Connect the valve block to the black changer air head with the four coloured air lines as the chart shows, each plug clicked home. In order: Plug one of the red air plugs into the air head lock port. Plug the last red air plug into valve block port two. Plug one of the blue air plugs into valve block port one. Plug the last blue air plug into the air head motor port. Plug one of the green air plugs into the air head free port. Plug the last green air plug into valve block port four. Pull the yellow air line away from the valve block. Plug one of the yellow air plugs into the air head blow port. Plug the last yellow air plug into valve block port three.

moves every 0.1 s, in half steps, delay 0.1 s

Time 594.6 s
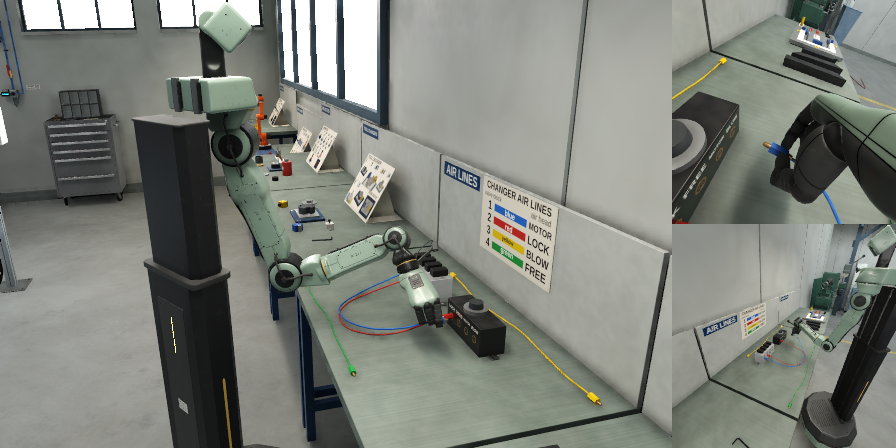C519 R570692592529595509516504401001t523540629i524568632m508553578r486551570e463662623

R547554518499486512500t502515492
R530548511498494512500i502485491
R516534503498498510500
R504516501499500504500t502516492i502484490
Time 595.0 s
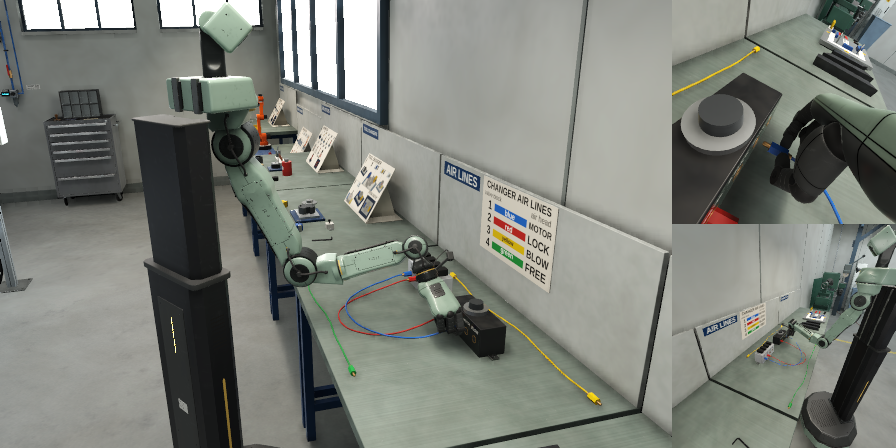C519 R581702597518598511528505404001t523540629i525568632m508553579r486551570e473658623

hold
Rm500500498r500500499
Rt501512494i500488493m500501497r500501498
Rt501510495i499490494
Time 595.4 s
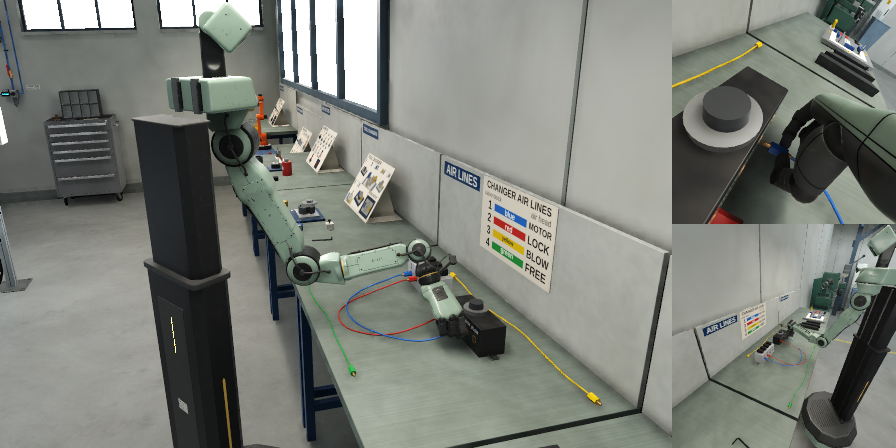C519 R581704597517598510528505404001t523540629i527568632m508553579r486551570e474658623

R504502499
R509500498r500500499
R512500501
R514500503
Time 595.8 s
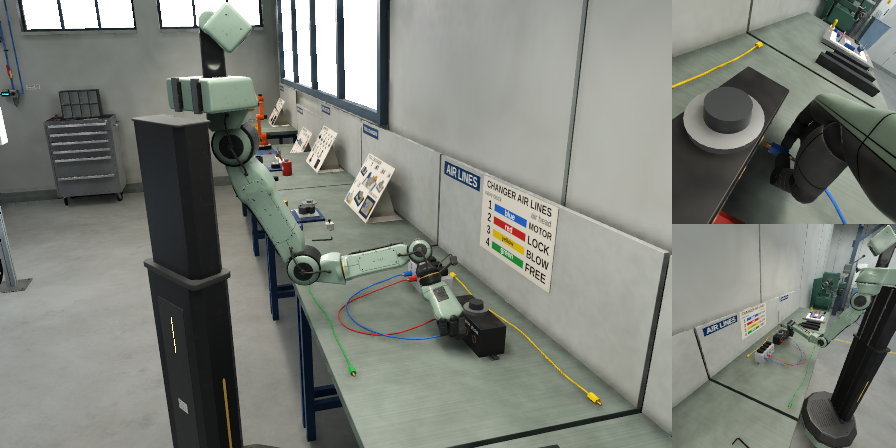C519 R582704597517598510527505404002t523540629i524568632m508554576r486552568e475657623

R510498502
Rt502511495
Rt503513494i503488493
Rt503515492i503486491
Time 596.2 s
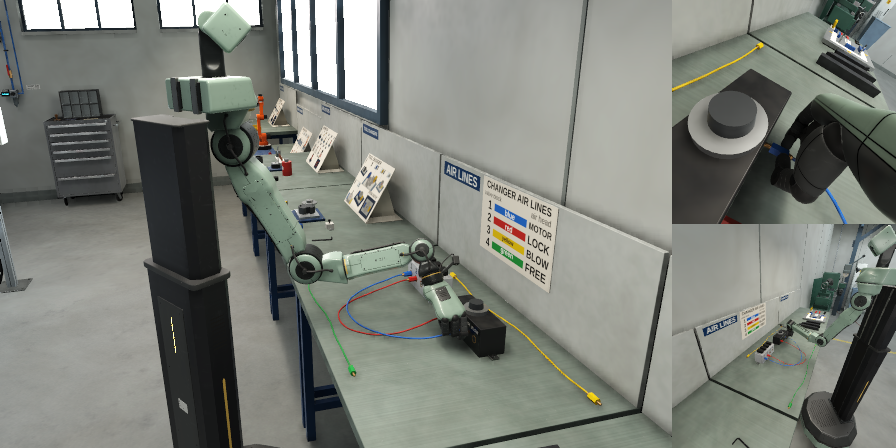C519 R584704597517598510527506404002t522540629i524568632m508554576r486552567e476657623

Rt503518491i503483490
R502498502t504520489i503481487
R494498501t504521489i504480487
R492498500i503480486
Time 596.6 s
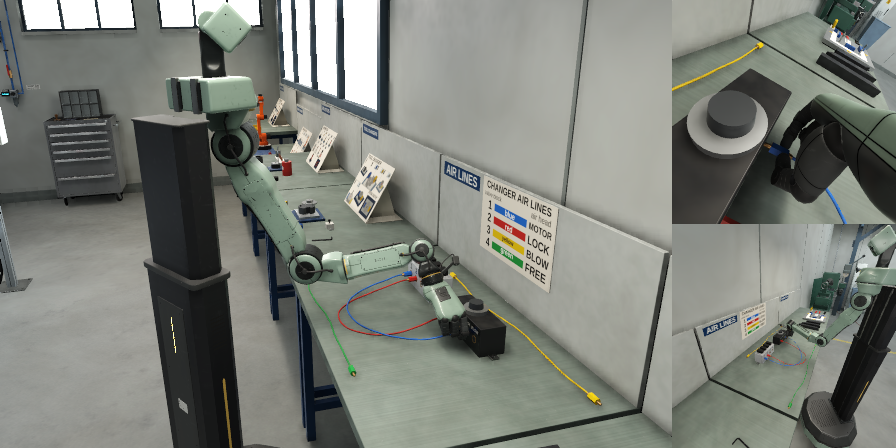C519 R583704597517598510527506404001t523541629i526568632m508554576r486552567e476657623

R498496500t503516491i503484489m500500499
R506496501t503512494i503488493m500500498r500501499
R510498502t502509495i502490494
R510500502m501500500
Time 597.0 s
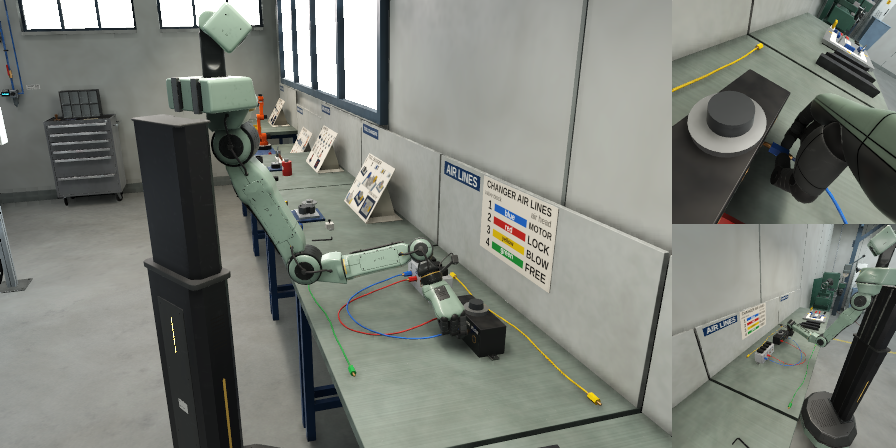C519 R583704597517598510528505404002t523540629i525568632m508554575r486552567e476657623

R505498503t502511494i501489493m500500501r500499500
Rt503513494i502488493r500499501
Rt503515492i503486491
R502500500t503518491i503484490
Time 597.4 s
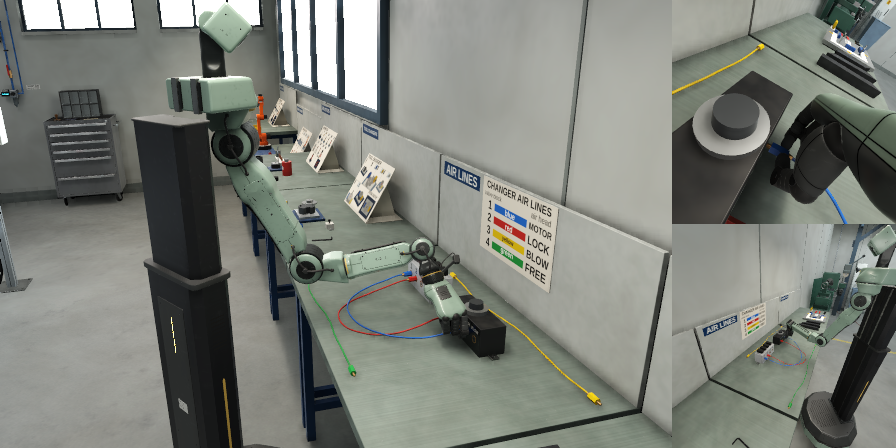C519 R584704598517598510527505404002t523540629i524568632m508554575r486552567e477657623

R513500505500502502500t504520489i504482488
R530500513500508502500t504521489i504481487
R534498515500508502500i503480486
R526498512t503520489
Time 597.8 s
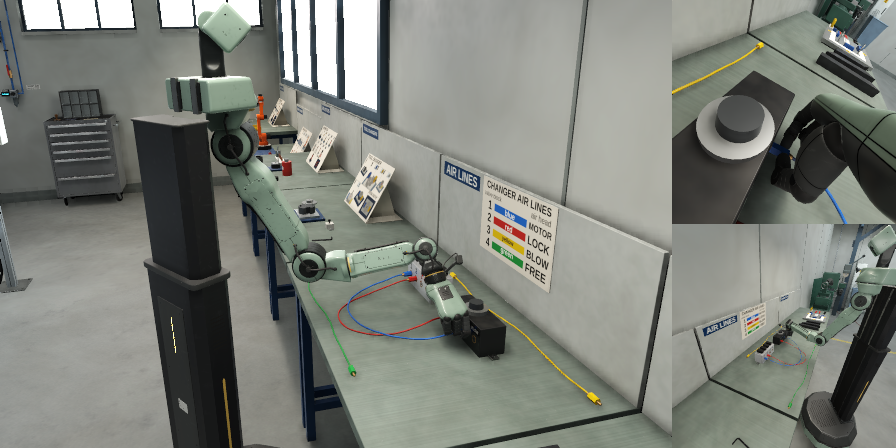C519 R586704598516598510524506403001t522541628i525568632m508554575r486552567e480655624

R515498505
R505498503
R500498500
R498498500
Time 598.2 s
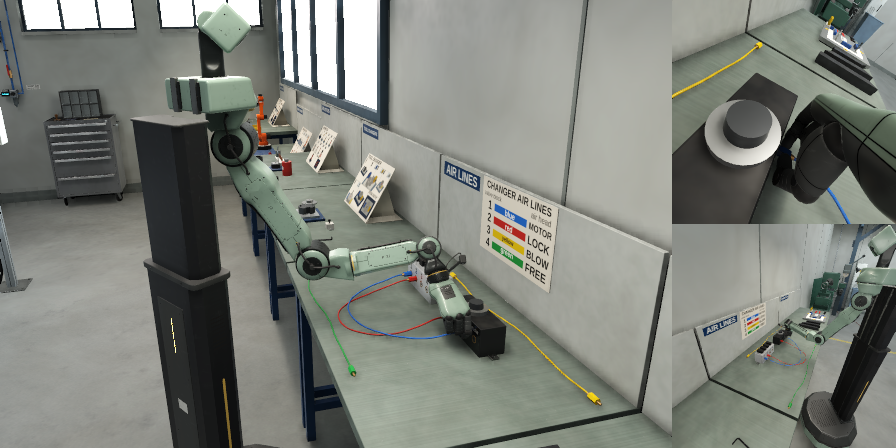C519 R587704598516598509523506403001t521541628i524568632m508554575r486552567e481654624

R496500499
hold
R498500502
hold
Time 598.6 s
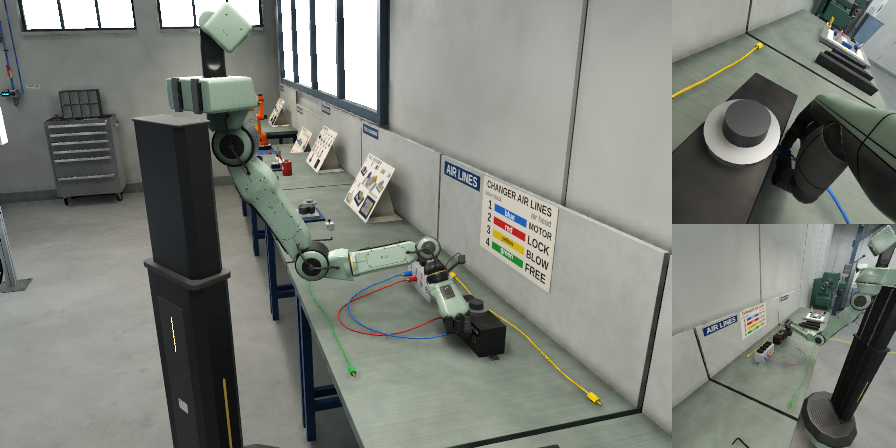C519 R587704598516598509523506403001t521541628i524568632m508554575r486552567e481655624

Rt503519490i504481487
Rt501509496i502490495
Rt500499500i500499500
Ri500501500
Rt500499500i500501500
Rt500499500i500501500
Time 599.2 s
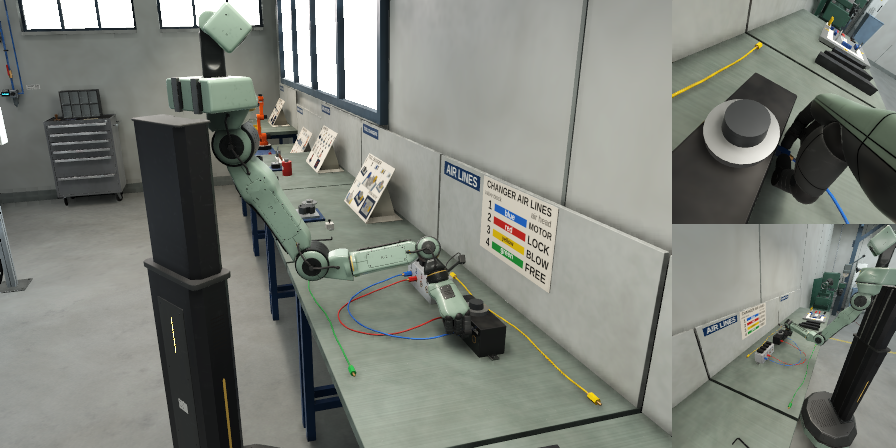C519 R587704598516598509523506403003t522540629i524569632m508554575r486552567e481654624

Rt500498500i500502500
Rt500495500i499504500
Rt500497500i499504499
Rt500499500m500500501r500499501
Rt501502500i500502499m500499506r500498506
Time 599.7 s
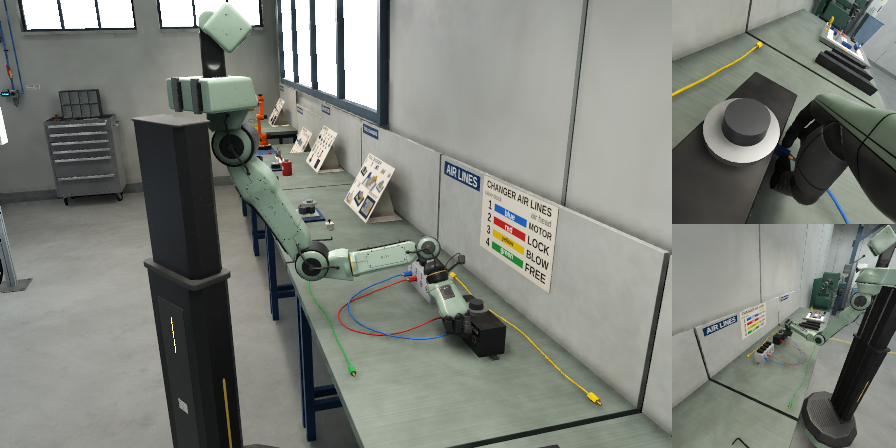C519 R586704599515598509523506403008t521536628i524572632m508554575r486552567e481655624

R498488500t501503500m500498509
R496472499t501501500m500498509r500500508
R483458494500504498500m500500507r500499506
R461452490501510494500m500500505r500499506
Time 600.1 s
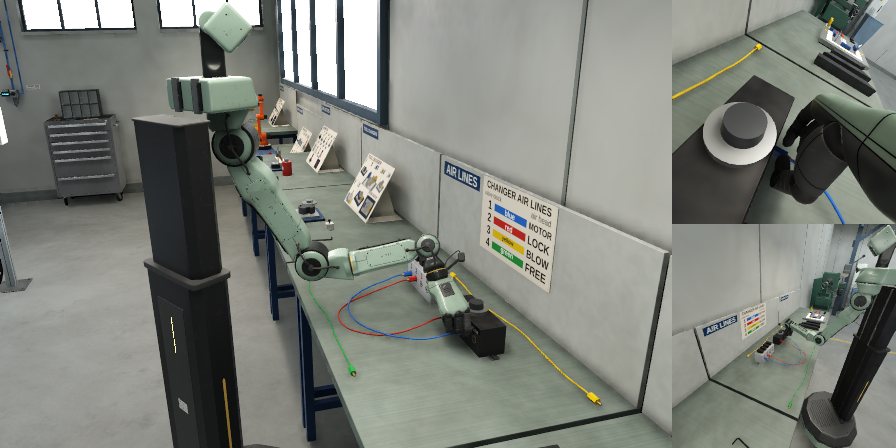C519 R586702598515598509523506403007t522538629i524575631m508553582r486550573e480655624

R434464484500516490500t500498500i500502499
R413484477499524485500t499500500i500500499m500500502
R401500475499530484500t500497500i500503500
R399504475497530483500t500499500i500501500m500500501
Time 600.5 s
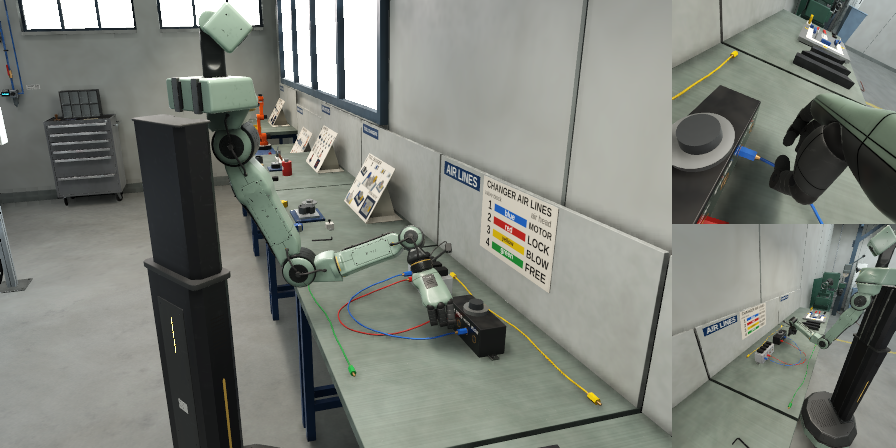C519 R573694594524597507511505401008t522537629i524576630m508552589r487549579e468660623

R399506475497530483500t500496500i499504500
R399506475497530483500t500499500i500501500
R400506473495532485500t500496500i499504500
R401510473494532489500t500499500i500501500
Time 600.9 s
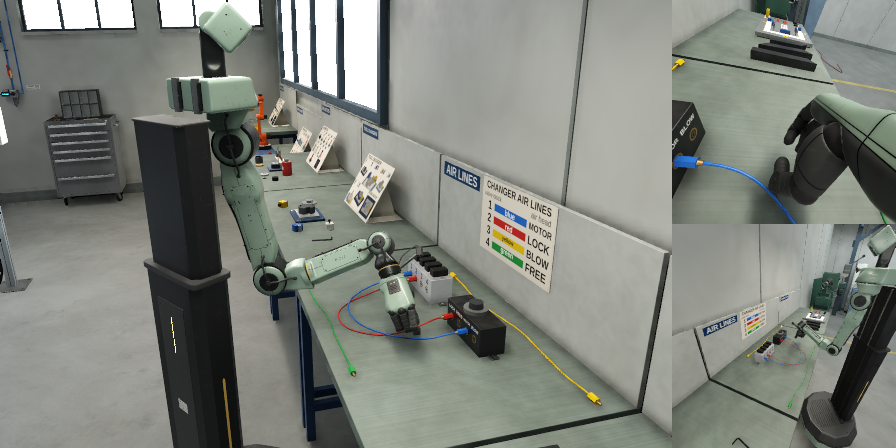C519 R554694589537593500492504400012t522535628i523578630m508552589r487549579e447666624

R407514476493534492500t500497500i499503500
R415516478493534494500
R423520478495534497500
R427522478496536501500
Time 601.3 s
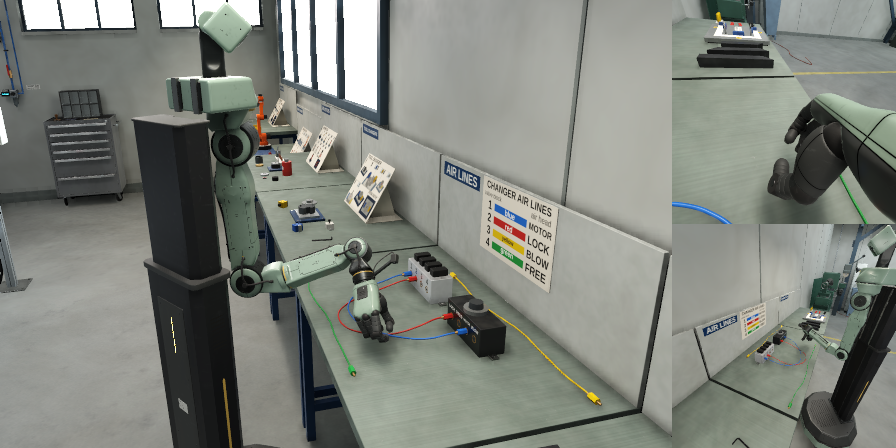C519 R532696582544589485465501406016t522532628i523581631m508552589r487549579e430668625

R431524479497536503500
R435528480499536506500
R443526482499534506500
R448522485499530506500
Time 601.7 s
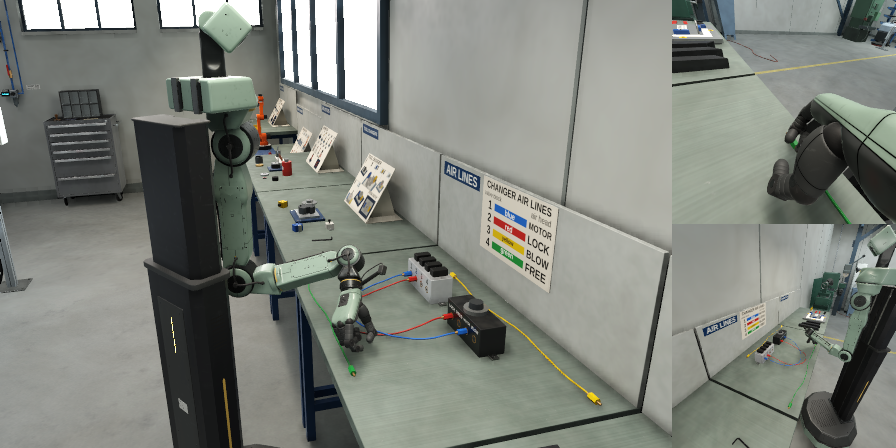C519 R516701576537589473442499419017t522531628i523582631m508552589r487549579e425667625

R458518487499524506500
R469512491499518504500
R482508496500510502500
hold
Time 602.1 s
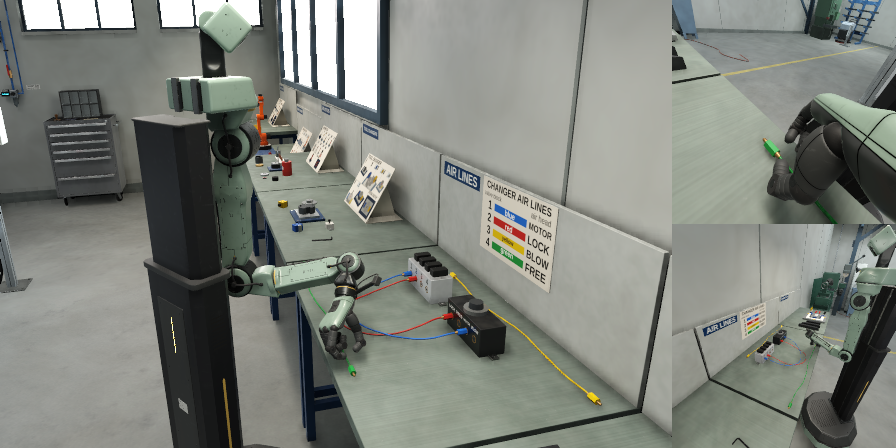C519 R506705573529589466428497431017t522531628i523582631m508552589r487549579e424667626

R498500500
hold
hold
R504504491502502500500
R508510479
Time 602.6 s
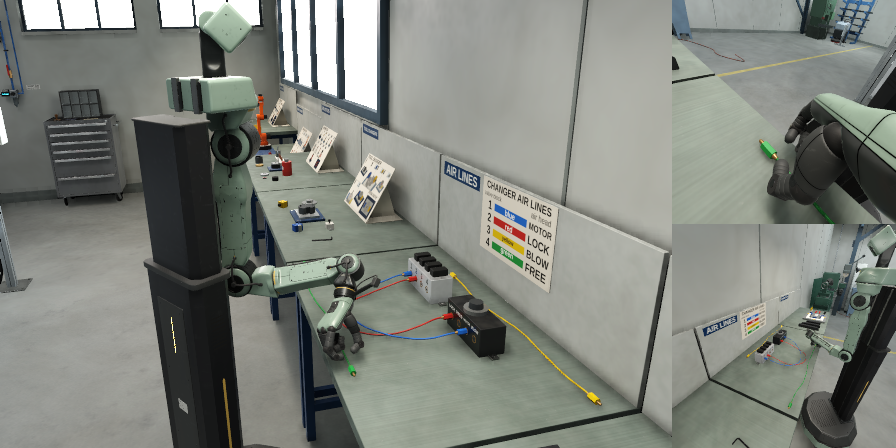C519 R505706573528590465427496432017t522531628i523582631m508552589r487549579e424667626

R510522471500502500500
R510532471500502500500
R507534479
R502528490
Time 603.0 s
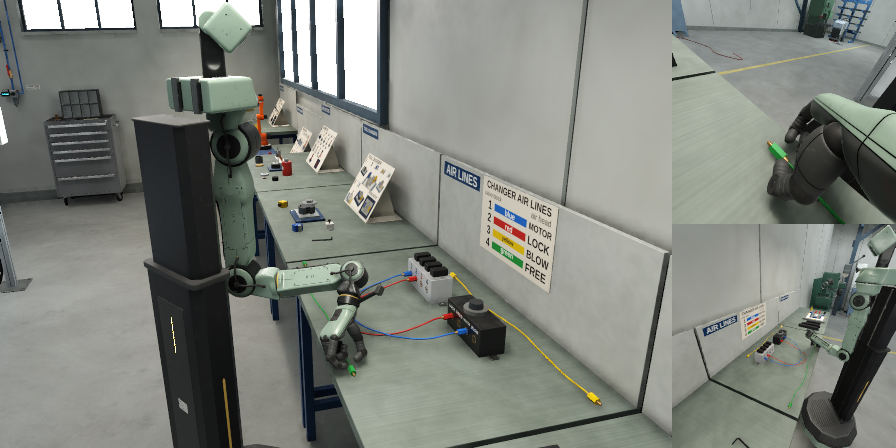C519 R507710567527590466426497433017t522531628i523582631m508552589r487549579e428668625

R500518498
hold
R500508500500500502500t499503501i500496500
Rt499504501i501495500
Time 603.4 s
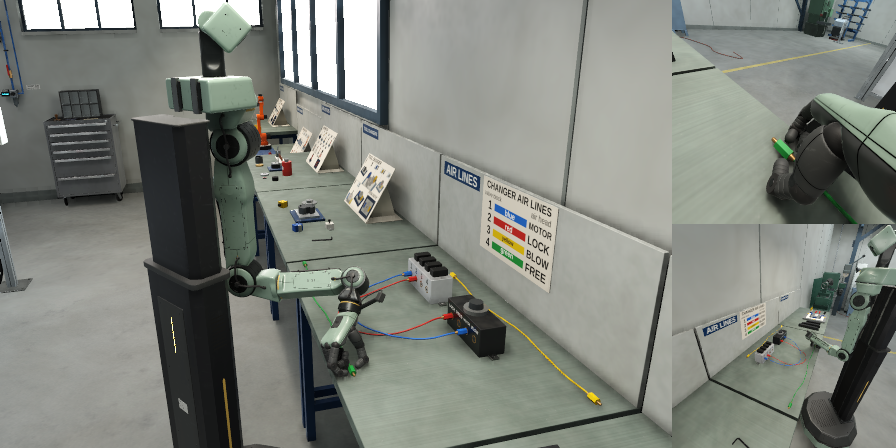C519 R508714566528590466426497433016t523532627i523582630m508552589r487549579e428668625

hold
Ri501495500
Ri500495500
Rt498502501
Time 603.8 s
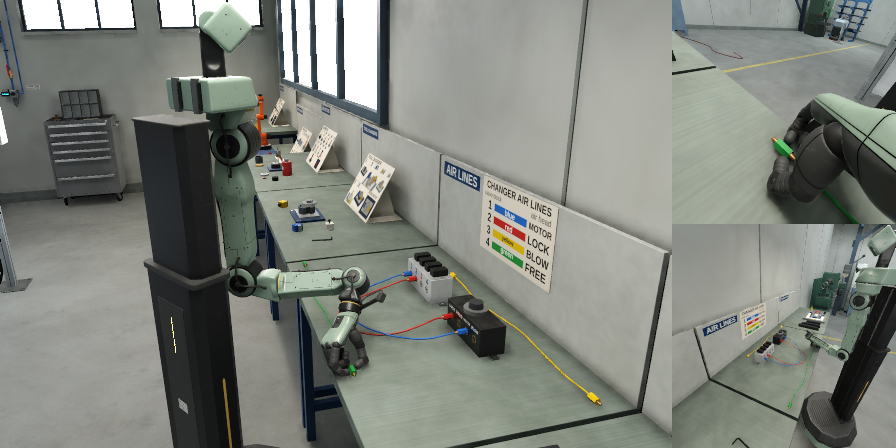C519 R508714566527590466426497433011t524535627i524577630m508552589r487549579e428668625

Rt498503501i500495500
Rt499502500i501497499
Rt500509497i502490495m500500497r500500497
Rt500516493i503485491m500500496
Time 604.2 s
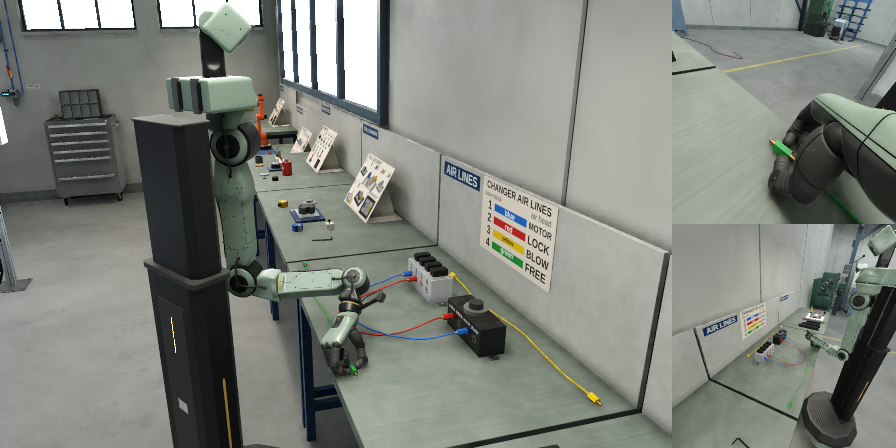C519 R508714566527590466426497433007t524536628i524572631m508552589r487549579e428668625

Rt501517493i503484491r500500496
Rt501517494i503485493m500500496r500500497
R498504500m500500496r500500497
Ri502485492m500500496r500500497
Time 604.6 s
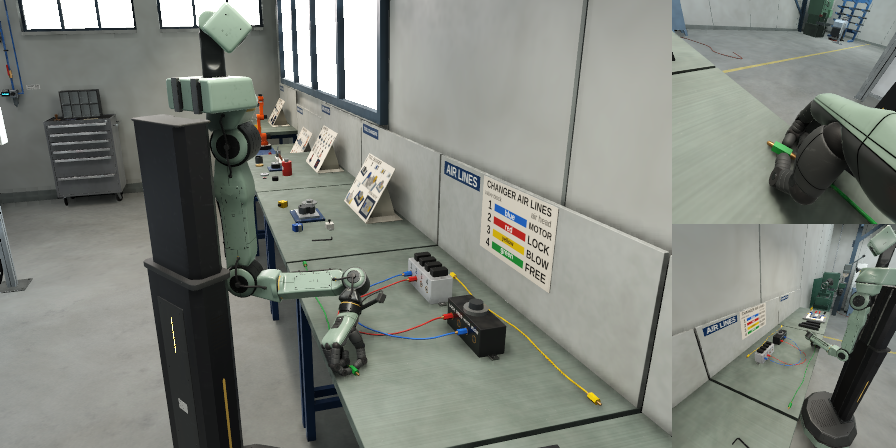C519 R508714566527590466425497433003t524539626i525569629m508552585r487549575e428668625

Ri500484491m500500496r500501497
hold
R498496500m500500496r500501497
R500478502
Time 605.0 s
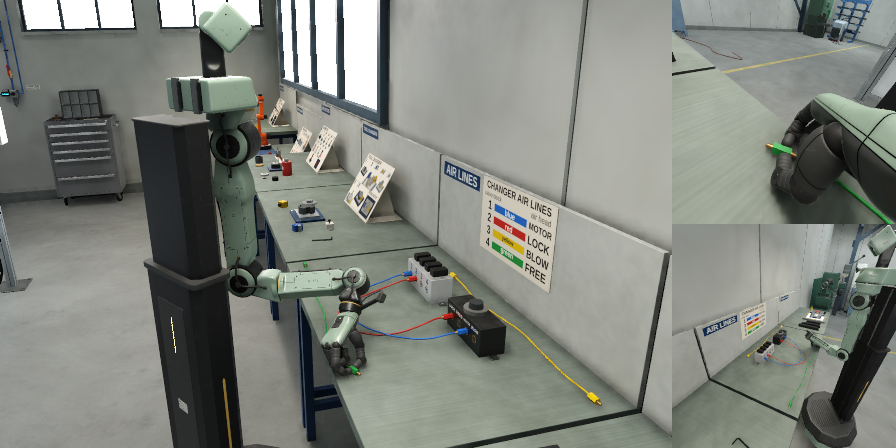C519 R508714566527590465426497433002t522540627i524569629m508552580r486550572e429668625

R514458509500494500500i503486492m500501498r500501497
R537442520502484500500t502513494i502489494m500501498
R555438530504474501500t502511495i501491495r500501498
R571440540506468501500i501490494m500501499
